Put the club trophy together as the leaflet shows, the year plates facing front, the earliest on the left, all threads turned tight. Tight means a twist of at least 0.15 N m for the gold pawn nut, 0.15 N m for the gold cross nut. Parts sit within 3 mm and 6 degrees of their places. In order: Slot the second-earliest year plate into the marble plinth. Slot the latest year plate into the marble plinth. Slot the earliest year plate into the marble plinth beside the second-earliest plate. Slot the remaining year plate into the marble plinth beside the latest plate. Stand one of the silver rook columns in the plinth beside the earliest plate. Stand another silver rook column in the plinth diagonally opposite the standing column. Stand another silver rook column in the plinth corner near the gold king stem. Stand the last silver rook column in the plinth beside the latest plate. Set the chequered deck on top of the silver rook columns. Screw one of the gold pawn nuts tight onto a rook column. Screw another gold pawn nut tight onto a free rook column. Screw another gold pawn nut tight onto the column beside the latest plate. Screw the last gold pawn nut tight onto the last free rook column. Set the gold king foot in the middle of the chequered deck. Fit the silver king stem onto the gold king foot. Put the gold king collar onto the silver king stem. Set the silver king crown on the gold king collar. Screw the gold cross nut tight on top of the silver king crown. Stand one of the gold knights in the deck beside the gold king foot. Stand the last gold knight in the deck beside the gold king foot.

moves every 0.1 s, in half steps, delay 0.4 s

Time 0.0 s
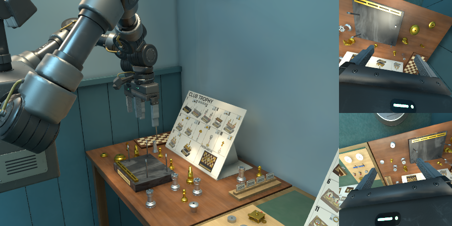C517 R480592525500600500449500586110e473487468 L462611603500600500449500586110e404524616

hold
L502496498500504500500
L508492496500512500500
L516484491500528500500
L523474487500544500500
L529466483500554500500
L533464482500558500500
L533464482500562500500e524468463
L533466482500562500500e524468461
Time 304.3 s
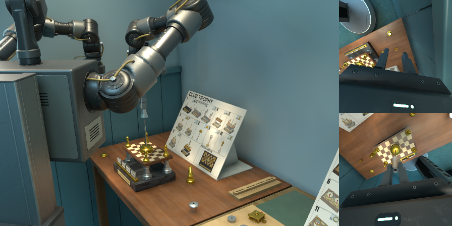C517 R472596580500600499528499404016e523507550 L414593640500600501511500599037e364514601

hold
hold
hold
R500502500
R500506502502500500500
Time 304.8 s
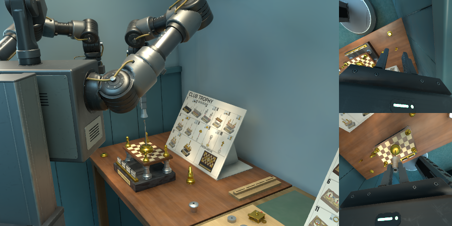C517 R472596580500600499527499404016e523507550 L414593640500600501511499599037e364514601

R500510500
R500510500
R500510500
R498510500
R498510498
R500510500
R500508500
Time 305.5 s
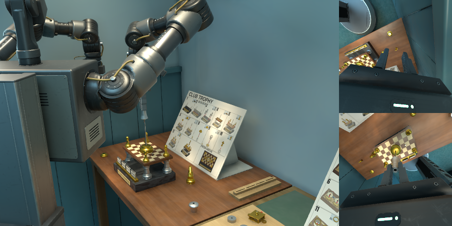C517 R472598580500600500527500404016e523508551 L414593640500600501511499599037e364514601

hold
hold
hold
R500514500
R500532500
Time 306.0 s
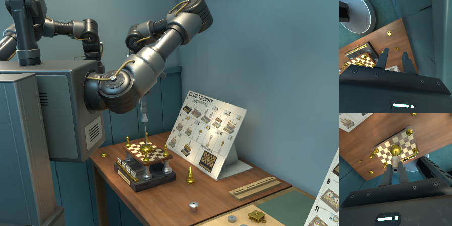C517 R472600580500600500527500404016e523509553 L414593640500600501511499599037e364514601

R500550500
R500562500e499536530
R500566500e497540532
R500566500e497544532
R498562500e499544528
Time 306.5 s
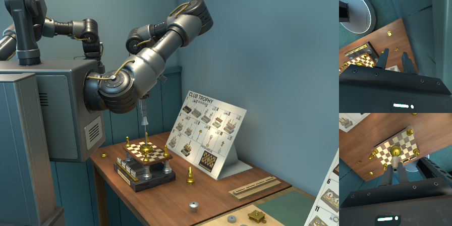C517 R472605580500600500527500404016e523511554 L414593640500600501511499599037e364514601

R500556500
R500538500
R500522500
hold
hold
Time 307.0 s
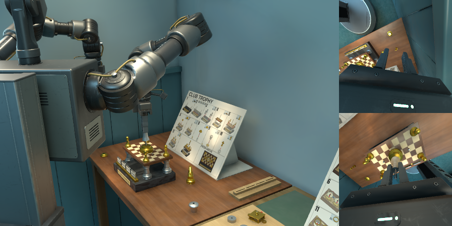C517 R472622580500600500527500404016e523522562 L414593640500600501511499599037e364514601

R500500500
hold
R500500500500500500515 L500498500500498500500
L496484496500492500500
R500498500 L490466492498484500500e489474486
R500482498 L471442481498476500500e469452479
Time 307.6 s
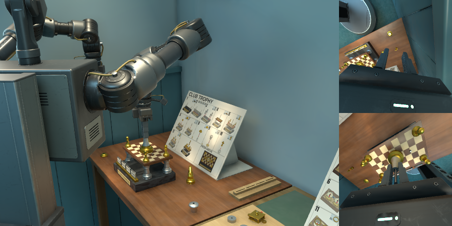C517 R472627580500600500527500404016e523527565 L414593640500600501511499599037e364514601

R494468500500502500504 L453424468500470500500e447434472
R464466508500516500500 L438414457500466500500e428424465
R433478517500528500503 L432418451500466500500e426430461
R409502528500530500500 L432422455500466500500e428434455
R399526535500526500503 L436430461498468500500e436444455
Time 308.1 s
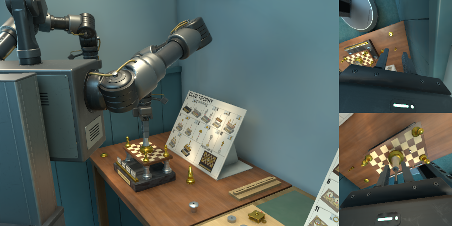C517 R472624580500600500527500404035e523526564 L410584637500600500498500600037e362509599

R400538539500526500500 L453444470498474500500e452460464
R404542540500528500504 L469464477498482500500e471474473
R410542550500530502500 L485484489e487486485
R415542562500530502503 L496494496
R425542575500530500500
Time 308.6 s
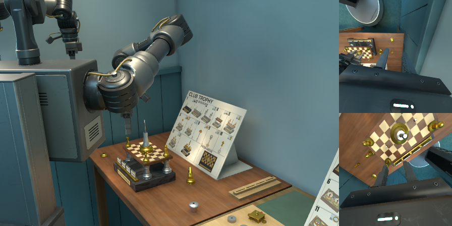C517 R452624586500600500505500400041e507523574 L394564626500600501468500595037e343491589

R434542585502530500503
R444542593502528500500e427540521
R452540596502528500503
R460538596502526500500
R464536590502524502500
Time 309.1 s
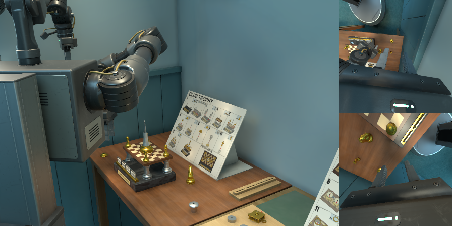C517 R430635602500600499478499402051e483534587 L391561624500600500463500593037e339487585

R473528571502520502500
R484518549502514500500
R495506524
R500500508
R502500502
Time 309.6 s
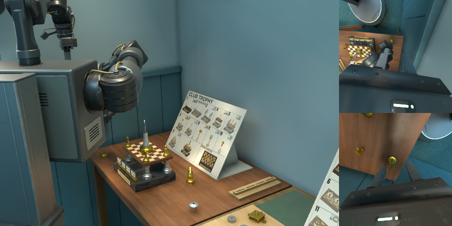C517 R418645626500600499455499411054e463546592 L391561624500600500463500593037e339487585

hold
hold
L500500500
hold
hold
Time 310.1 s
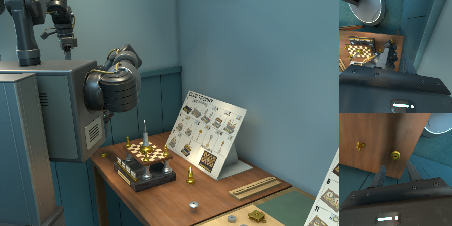C517 R416647631500600500451500413054e457550592 L391561624500600500463500593037e339487585

R502514498
R502532498
R500554498
R498564500
R498570500
R502566500
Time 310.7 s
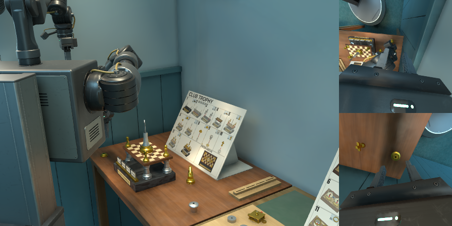C517 R417649630500600500452500413054e457551592 L391561624500600500463500593037e339487585

R500548500
R500530500
R500512500
R500504498
hold
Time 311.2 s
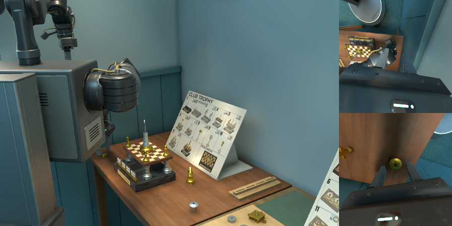C517 R417665630500600500452500413054e455563592 L391561624500600500463500593037e339487585

R500500500500500500460
R500500500500500500460
R500500500500500500460
R500498500500500500460
R500498500500500500464
hold
